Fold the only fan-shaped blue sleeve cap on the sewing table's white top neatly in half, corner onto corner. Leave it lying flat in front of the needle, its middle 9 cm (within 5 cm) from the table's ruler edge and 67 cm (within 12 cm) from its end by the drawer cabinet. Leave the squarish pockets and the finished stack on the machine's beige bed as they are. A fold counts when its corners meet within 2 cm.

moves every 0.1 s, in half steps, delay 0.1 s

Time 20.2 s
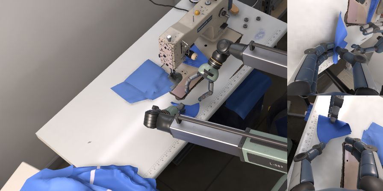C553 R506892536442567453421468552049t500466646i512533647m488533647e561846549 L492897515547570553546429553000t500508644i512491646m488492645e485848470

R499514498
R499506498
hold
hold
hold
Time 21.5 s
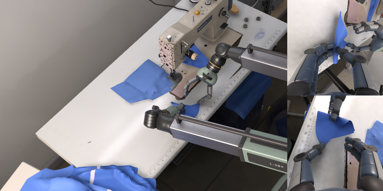C553 R506896535442567453421468552049t500467646i512533647m488533647e560849549 L492896515547570553546429553000t500508644i512491646m488492645e485848470

R503502489
R503502489
R504502486t500496500
R505502488
R505502488t500495501
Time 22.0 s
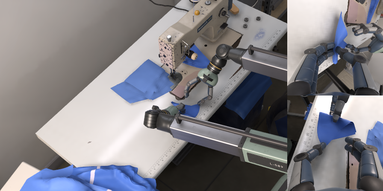C553 R506897534442567453421468552047t500468645i512533647m488533647e561850547 L492897515547570553546429553000t500508644i512491646m488492645e485848470

R504502491t500494501
R502502493
Rt500494501
Rt500494501
hold
Rt500493502
Lt500496499i500503499m500503499
Rt500493502 L502496501t500503500i500497500m500497500
Rt500493501 Lt500511501i500490501m500490501
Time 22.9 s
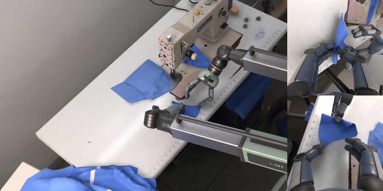C553 R507896532442567453421468552049t500467645i512533647m488533647e561849546 L492897515547570553546429553000t500508644i512491646m488491646e485848470

Rt500492501 L503494503t500514501i500488501m500488501
L503494503i500490501m500490501
R501502498 L504492505
L501492502i500496500m500496500
L496490495
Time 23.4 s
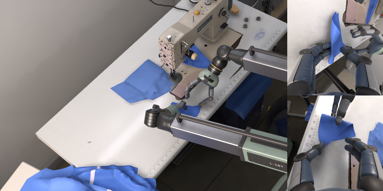C553 R507896532442567453421468552049t500467646i512533647m488533647e561849546 L493896515547570553546429553024t500522645i512480647m488480646e486847471

L488484487i500499500m500499500
L481478478
Rt500493500 L479474477504506505500t500513500i500488500m500488500
L482472480512516513500t500517500i500484500m500484500
L487474485518526520500i500485500m500485500
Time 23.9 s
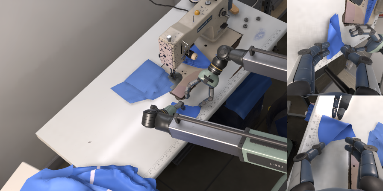C553 R507896532442567453421468552050t500465646i512533647m488533647e561849546 L490892512547571553547429552031t500524645i512477647m488477647e484845468

L490476488523532523500
L493478491524534524500
Rt500495501 L495478495524532526500
L497480497524532526500
L500484500524532524500
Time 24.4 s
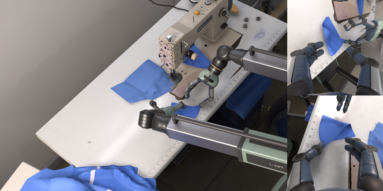C553 R507896532442567453421468552051t500465645i512533647m488533647e561849546 L488887510547570554568433528060t500539645i512462647m488462647e482841466

L502486501524532524500
Rt500495501 L503488503524532524500
Rt500496501 L504490505524532524500
L504492507524534524500
L506494507524534524500
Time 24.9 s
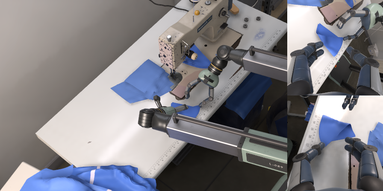C553 R507896532442567453421468552051t500465645i512533647m488533647e561849546 L488884510547569555584445498060t500539645i512462647m488462647e482839465

L507496509524532524500
Rt500496501 L509500508524532524500
L509502510524532524500
L509504510524532524500
Rt500497501 L507504510524532524500
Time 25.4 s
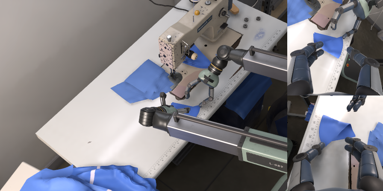C553 R507896532442567453421468552051t500465646i512533647m488533647e561849546 L490884512548568556588465468060t500539645i512462647m488462647e483839467

L507508510524532524500
Rt500497500 L507510509524532526500
L507512509524532526500
L507512509524532524500
L507514509522532525500
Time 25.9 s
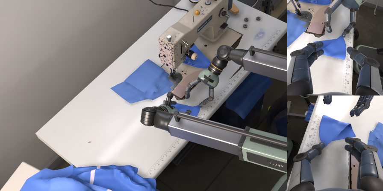C553 R507896532443567453421469552050t500465646i512533647m488533647e561849546 L491886514548567556581490442060t500539645i512462647m488462647e484841468

L506516507522532525500
L505522505519526522500
L502526501512516511500
L502530499
Rt500497501 L500530500
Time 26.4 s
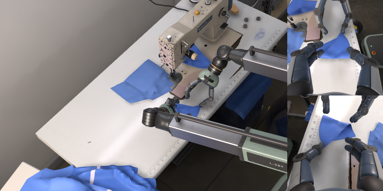C553 R507896532442567453421468552050t500465645i512533647m488533647e561849546 L492890515549567556567512427060t500539645i512462647m488462647e484845470

L500528500
Rt500498501 L500526500
L500522500
L500516500
L500508500
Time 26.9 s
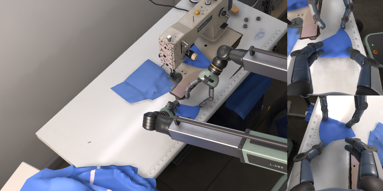C553 R507896532443567453421469552050t500466646i512533647m488533647e561849546 L492897515549567556566513426060t500539645i512462647m488462647e484851470

hold
Rt500498500
hold
Lt500500501
hold
R500500500 L500498500
R500484500 L499482498
R502464501 L496460495t500501500
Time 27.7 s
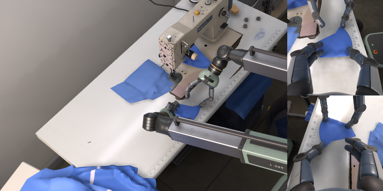C553 R507896532443567453421468552050t500466645i512533647m488533647e561849545 L492898515550567556566512426060t500539646i512462647m488462647e483851470

R510438507t500499500 L493432483
R522420512t500501500 L487412468t500506500i500494500m500494500
R538408523t500502500 L479404454t500514500i500486500m500486500
R550406529 L473406441
R561412539 L471414433
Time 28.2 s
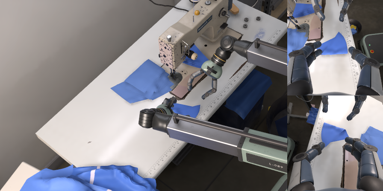C553 R511882534442567454421468552051t500465646i512533647m488533647e565838546 L489882509549567556567513426076t500547646i512454647m488454647e482839466

R566422542 L468422430
R561440539 L472438439
R548456530 L478454452
R528476519 L487474470
L494488487
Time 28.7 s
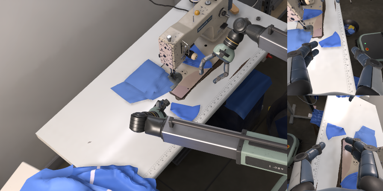C553 R524867542442567454421468552050t500466646i512533647m488533647e576825553 L483868496549567556567513426088t500553646i512449647m488449647e477826454

hold
R500498500
hold
hold
hold
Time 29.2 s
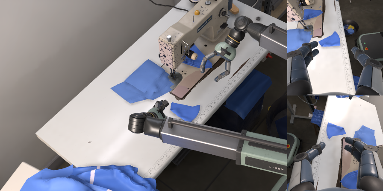C553 R525867543442567453421468552050t500466646i512533647m488533647e578824554 L483867495549567556566513426088t500553646i512449647m488449647e476825453

hold
hold
hold
hold
hold
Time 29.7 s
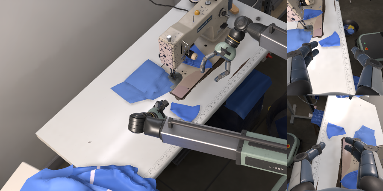C553 R525867543442567453421468552050t500466646i512533647m488533647e577824554 L483867495549567556566513426088t500553646i512449647m488449647e476825453

done
